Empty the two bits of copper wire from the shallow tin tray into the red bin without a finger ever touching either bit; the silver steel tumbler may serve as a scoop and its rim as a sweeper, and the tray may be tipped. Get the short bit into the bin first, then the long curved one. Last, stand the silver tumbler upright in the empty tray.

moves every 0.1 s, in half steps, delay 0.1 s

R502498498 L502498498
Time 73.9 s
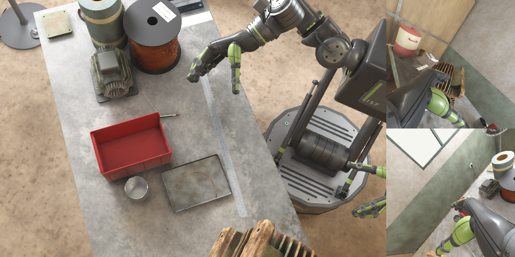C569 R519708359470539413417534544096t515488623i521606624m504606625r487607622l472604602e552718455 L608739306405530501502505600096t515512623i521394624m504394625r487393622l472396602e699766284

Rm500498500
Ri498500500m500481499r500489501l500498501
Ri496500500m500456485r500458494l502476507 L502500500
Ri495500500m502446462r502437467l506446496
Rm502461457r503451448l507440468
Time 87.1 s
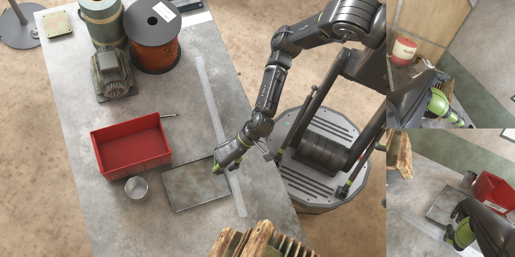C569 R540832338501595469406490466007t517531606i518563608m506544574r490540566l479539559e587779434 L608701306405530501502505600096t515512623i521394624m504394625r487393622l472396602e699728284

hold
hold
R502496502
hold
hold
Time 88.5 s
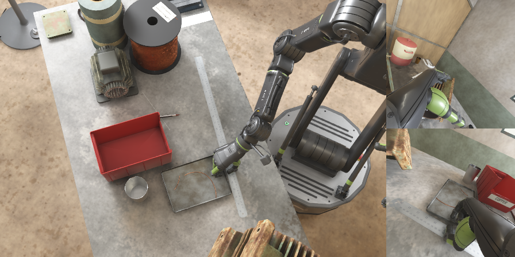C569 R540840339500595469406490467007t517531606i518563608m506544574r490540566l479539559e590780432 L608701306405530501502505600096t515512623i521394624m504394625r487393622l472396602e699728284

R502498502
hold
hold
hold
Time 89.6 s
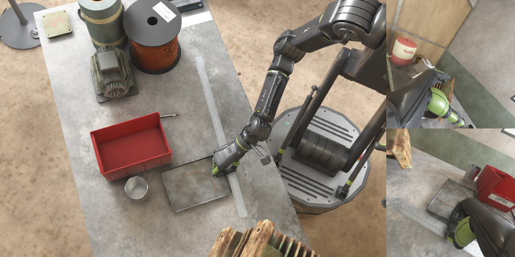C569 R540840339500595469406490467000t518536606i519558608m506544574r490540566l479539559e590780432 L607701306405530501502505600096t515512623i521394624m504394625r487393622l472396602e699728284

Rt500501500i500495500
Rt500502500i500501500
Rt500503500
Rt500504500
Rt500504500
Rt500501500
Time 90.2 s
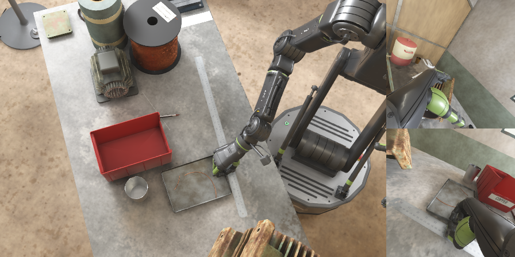C569 R540840339500595469406490467000t518540606i519556608m506544574r490540566l479539559e590780431 L608701306405530501502505600096t515512623i521394624m504394625r487393622l472396602e699728284

Rt501502498i501496498m500500499r500500499l500500499
Rt501507495i502492496m500500497r500500497l501500497
Rt501510493i502489494
Rt501508495i501492495m500500497r500500497l501501497
Rt500507496i500493496m500500497r500500497
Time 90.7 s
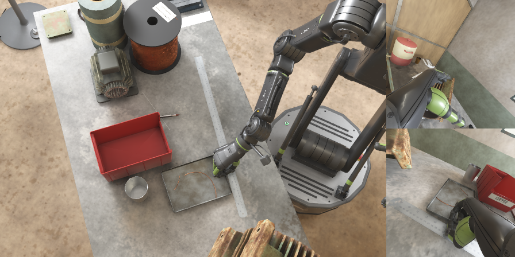C569 R540840339500595470406490467000t518541606i520555607m506544571r490540563l479539557e590780432 L607701306405530501502505600096t515512623i521394624m504394625r487393622l472396602e699728284

Rt501508495i501492495m500500497l500500498
R500492500500500498500t500504498i500495498m500500497r500500497l500500498
R498474500502500488500i499496498m500500497l500500498
R496454499506500479500t500505497i499495497m500500497r500501497l500501498
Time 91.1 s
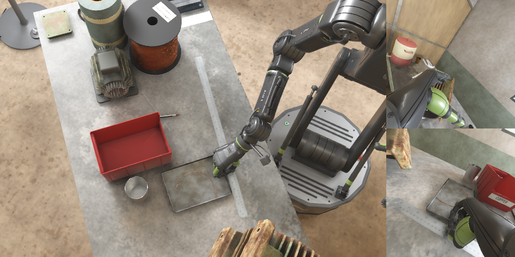C569 R540840339502595470406492467000t518541606i520555607m506544567r490540560l479540554e589780432 L608701306405530501502505600096t515512623i521394624m504394625r487393622l472396602e699728284

R496444499508500475500m500500497l500501498
R496442499509498473500t501506497i501494497
R496444499509498473500t501507496i501493496m500501498r500501499l500501499
R496448499508498475500t502508495i502492495l500501499
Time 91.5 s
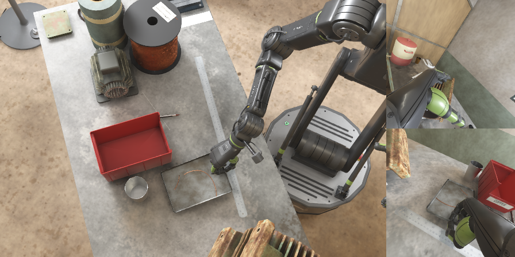C569 R539829339520595475406512467000t518540606i519555608m507544564r490541557l478541552e579776432 L607701306405530501502505600096t515512623i521394624m504394625r487393622l472396602e699728284

R498454500508500475500t502510494i502491495r499501499
R498456500508500475500t502511493i502490494r499501499
R498456498508500477500r500502499
R496456497508500477500i501489494
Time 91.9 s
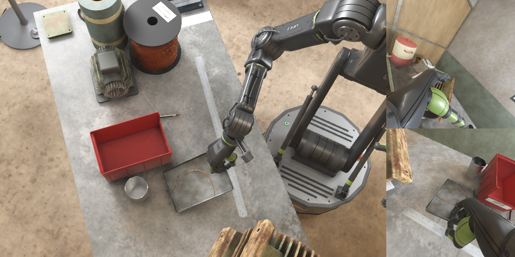C569 R539819339538591482410531468000t518541606i520555608m506545563r490542556l478542551e570773429 L607701306405530501502505600096t515512623i521394624m504394625r487393622l472396602e699728284

R496458499508498477500e463482477
R498460500508498477500e466480476
R498460500508500477500e470484474
R498460500508500479500
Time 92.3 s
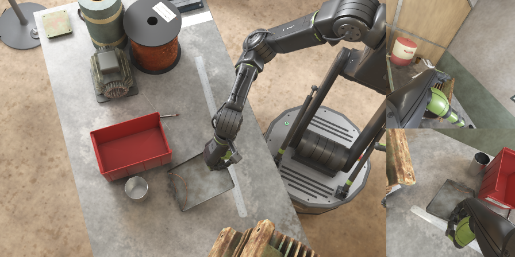C569 R539811338553584487418548470000t518541606i519555608m506545563r490543556l478542551e562769424 L607701306405530501502505600096t515512623i521394624m504394625r487393622l472396602e699728284

R500474500504500487500
R502488500
hold
hold
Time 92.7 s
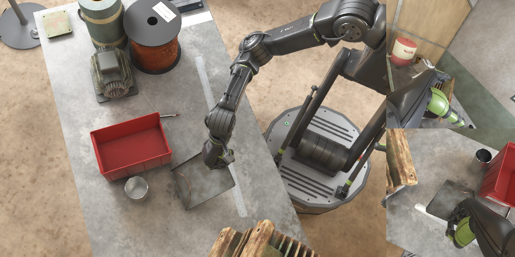C569 R539806338560579489422556472000t518541606i519555608m507545563r490543556l478542551e559767420 L607701306405530501502505600096t515512623i521394624m504394625r487393622l472396602e699728284

hold
hold
R502498500
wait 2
R500476498506502487500
R499454494511504473500
R498444489509508469500
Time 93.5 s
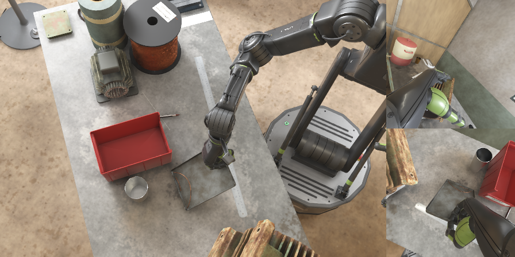C569 R539805338563577490424559474000t518541606i519555608m506545563r490543556l478542551e558767419 L607701306405530501502505600096t515512623i521394624m504394625r487393622l472396602e699728284

R500446488509512469500e472478463
R502450486506520475500e474474477
R505454485504526478500e477478490
R507458483501528480500e483480495
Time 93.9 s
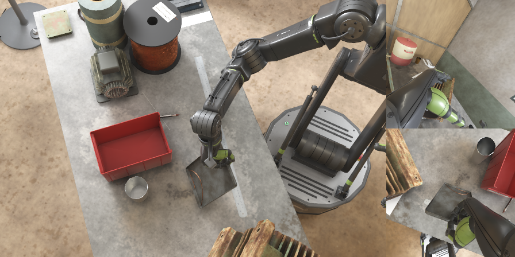C569 R539794335578562488437576485000t518541606i519555608m507545563r490543556l478542551e552762411 L607701305405530501502505600096t515512623i521394624m504394625r487393622l472396602e699728284

R505458483501530482500e484482499
R503456484501530484500e483480505
R500458490501532484500e484480511
R494456497500532488500e484478520
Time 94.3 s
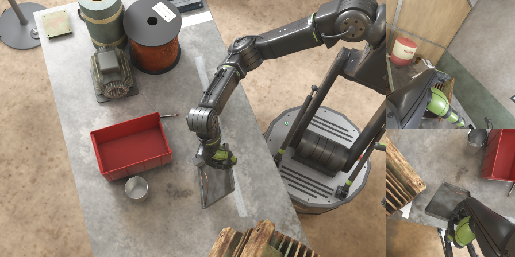C569 R540785331581551471447585499000t518541606i519555608m507545563r490543556l478542551e548758411 L607701306405530501502505600096t515512623i521394624m504394625r487393622l472396602e699728284

R489456504499532492500e483474529
R484456509499532494500e483472538
R481456515497534495500e490478537
R479456517496534497500
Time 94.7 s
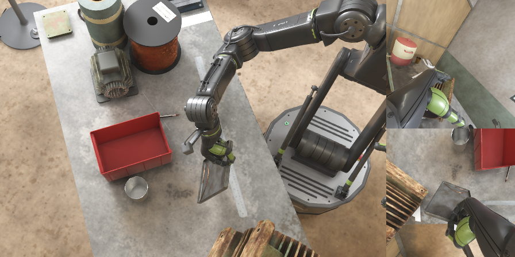C569 R537776330575544451455589511000t518541606i519555608m506545563r490543556l478542551e545753417 L607701306405530501502505600096t515512623i521394624m504394625r487393622l472396602e699728284

R479458517498532498500
R479458517500532498500
R479458517498534498500
R479458517498534498500
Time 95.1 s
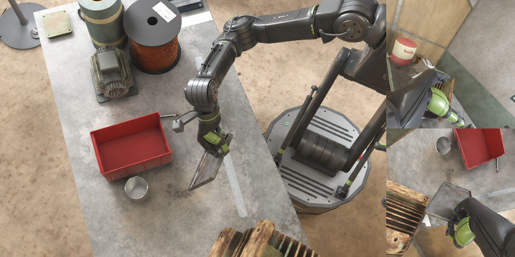C569 R530766333560542431462590522000t518541606i519555608m507545563r490543556l478542551e545750425 L607701306405530501502505600096t515512623i521394624m504394625r487393622l472396602e699728284

R479458517498534498500
R473460518498534500500
R464464520498532502500t502511494i502489492
R452470522495530503500
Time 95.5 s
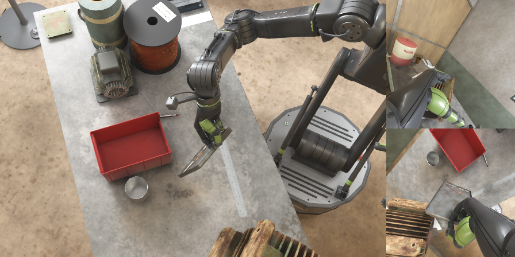C569 R525759336543540419469591528000t518541606i519555608m506545563r490543556l478542551e545749428 L607701306405530501502505600096t515512623i521394624m504394625r487393622l472396602e699728284

R441476524495530505500
R433482525493528507500
R428488526493524507500
R424492527494522509500
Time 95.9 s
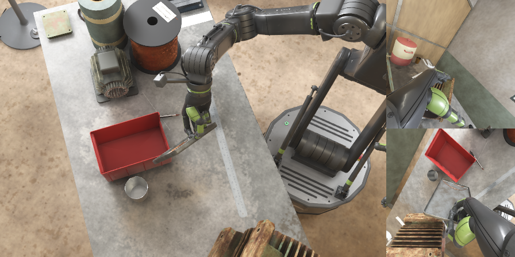C569 R511754340523537410473591531000t518541606i522555608m506545563r490543556l478542551e545749430 L607701306405530501502505600096t515512623i521394624m504394625r487393622l472396602e699728284

R424492527494524511500
R425492526494524511500
R425494526494522509500
R425492526494522509500
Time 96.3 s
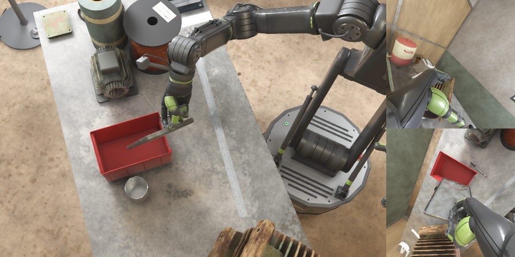C569 R493753346504534406473591531000t518541606i522554608m506545563r490543556l478542551e546748431 L607701306405530501502505600096t515512623i521394624m504394625r487393622l472396602e699728284

R429492522494520509500
R457494515497514508500
hold
hold
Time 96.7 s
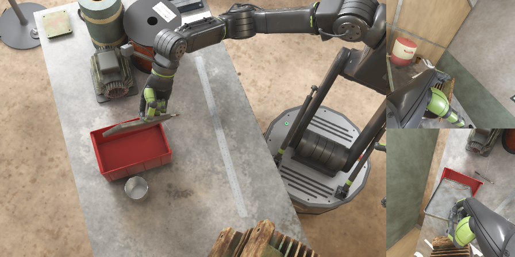C569 R478752350490530405472591532000t518541606i522554608m506545563r490543556l478542551e544747430 L607701306405530501502505600096t515512623i521394624m504394625r487393622l472396602e699728284

hold
hold
hold
R502522513497502495500
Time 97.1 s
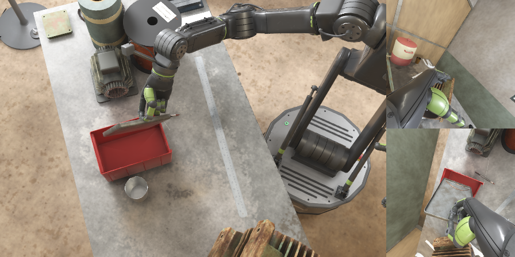C569 R478752350489530405472591532000t518541606i522555608m506545563r490543556l478542551e545747430 L608701306405530501502505600096t515512623i521394624m504394625r487393622l472396602e699728284

R502546523491504492500
R501556529490506490500
R501554531490506490500
R500548535490504490500t503510495i500488492
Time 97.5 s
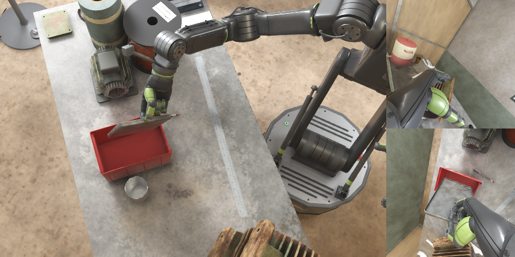C569 R478760354488526404477593528000t518541606i522554608m506545563r490543556l478542551e549753431 L607701306405530501502505600096t515512623i521394624m504394625r487393622l472396602e699728284

R497542540487504492500
R492522547483502493500
R490506555481500495500
R488496557478500496500t501511493i502489492
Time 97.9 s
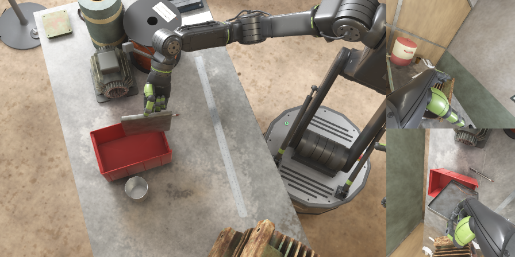C569 R476769362487516402485597518000t519541607i519555608m507545563r490543556l478542551e554759433 L607701306405530501502505600096t515512623i521394624m504394625r487393622l472396602e699728284

R489496551476500496500
R491496543476500496500
R493498539476500496500
R495500538475500494500
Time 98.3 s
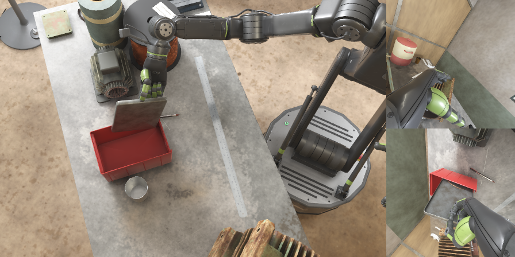C569 R473769373488500401488599501000t520541606i522554608m507545563r490543556l478542551e556760434 L607701306405530501502505600096t515512623i521394624m504394625r487393622l472396602e699728284

R496502536475500494500
R494502535476502496500
R496504536476502496500
R496506534474500496500
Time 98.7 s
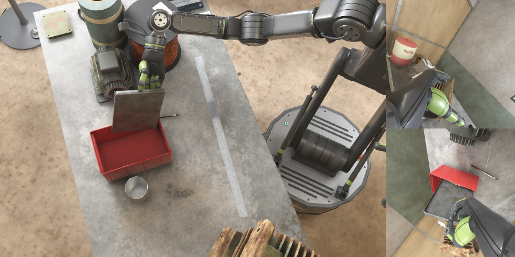C569 R471769381487482402493598483000t520541606i522554608m507545563r490543556l478542551e557761433 L607701306405530501502505600096t515512623i521394624m504394625r487393622l472396602e699728284

R496508534474500496500
R494510534476500496500
R495508532478500496500
R499502520486500498500
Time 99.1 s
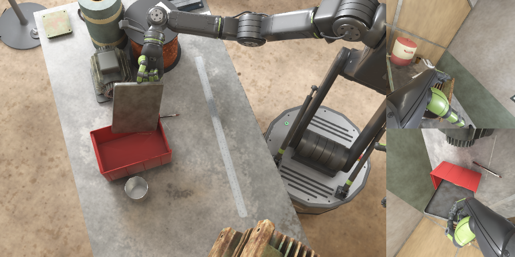C569 R470771389486465407497594465000t519541606i522554608m507545563r490543556l478542551e554759432 L607701306405530501502505600096t515512623i521394624m504394625r487393622l472396602e699728284

hold
hold
R502496498500502500500
hold
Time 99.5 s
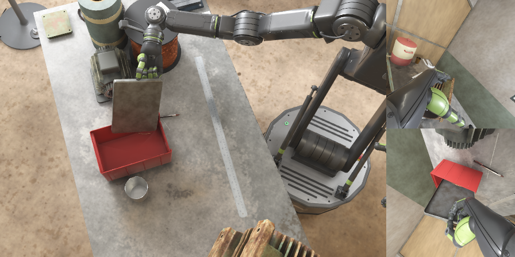C569 R469772391486459410498591459000t519541606i522554608m507545563r490543556l478542551e552757431 L607701306405530501502505600096t515512623i521394624m504394625r487393622l472396602e699728284

R504496501
hold
hold
hold
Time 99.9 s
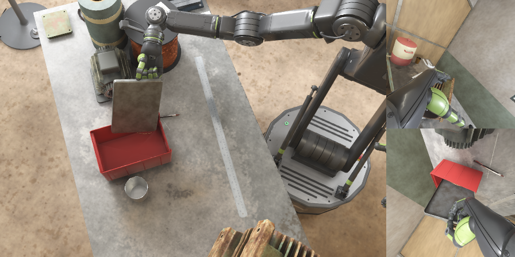C569 R469772391485459410498591459000t519541606i522554608m507545563r490543556l478542551e553757431 L607701306405530501502505600096t515512623i521394624m504394625r487393622l472396602e699728284

hold
hold
R504494501
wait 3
R510492475506500503500
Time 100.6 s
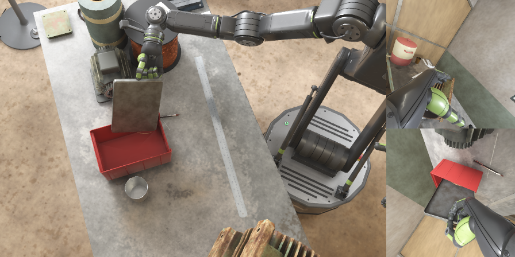C569 R469772391485459410498591459000t519541606i522554608m507545563r490543556l478542551e553758431 L607701306405530501502505600096t515512623i521394624m504394625r487393622l472396602e699728284

R519486447511500504500
R521484435514500502500
R521484437514500502500t503510494i500488492
R521484437513500504500e515516495
